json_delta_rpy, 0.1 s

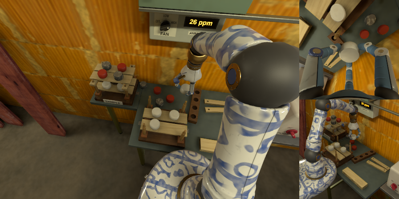R 488 135 1016, 1 0 -100, 92 40 1, 49, tips 0 -32 146, 29 17 146, -28 17 146. Base. Head 18 55. Camera 9 173 1556, 55 17 -82, 30 -95 0

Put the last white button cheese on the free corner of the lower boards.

{"arm": {"position": {"x": -20.7, "y": 1.7, "z": 11.1}, "grip": 0.24}}
